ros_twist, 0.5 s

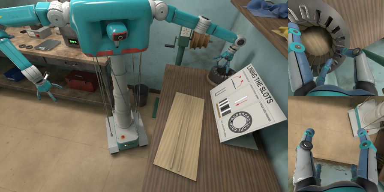R 103 -485 918, -25 2 -97, 87 45 -21, 126, tips 0 -73 123, 72 0 123, 0 72 123, -72 0 123. L 178 779 1003, -6 -25 -97, -12 -96 25, 33, tips 0 23 123, 96 0 108, 0 -23 123, -96 0 108. Base. Camera 933 -71 1605, -67 21 -71, 26 96 3

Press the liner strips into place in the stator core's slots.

right_twist: {linear: {x: 0.000, y: 0.000, z: 0.000}, angular: {x: 0.00, y: 0.00, z: 0.00}}
right_gripper: {position: 0.126}
right_thumb: {thumb_x: 0.000, thumb_y: 0.000, thumb_z: 0.000}
right_index: {index_x: 0.000, index_y: 0.000, index_z: 0.000}
right_middle: {middle_x: 0.000, middle_y: 0.000, middle_z: 0.000}
right_ring: {ring_x: 0.000, ring_y: 0.000, ring_z: 0.000}
left_twist: {linear: {x: -0.005, y: -0.009, z: 0.000}, angular: {x: 0.00, y: 0.00, z: 0.00}}
left_gripper: {position: 0.033}
left_thumb: {thumb_x: 0.000, thumb_y: 0.000, thumb_z: 0.000}
left_index: {index_x: 0.000, index_y: 0.000, index_z: 0.000}
left_middle: {middle_x: 0.000, middle_y: 0.000, middle_z: -0.002}
left_ring: {ring_x: 0.000, ring_y: 0.000, ring_z: 0.000}
cmd_vel: {linear: {x: 0.000, y: 0.000}, angular: {z: 0.000}}
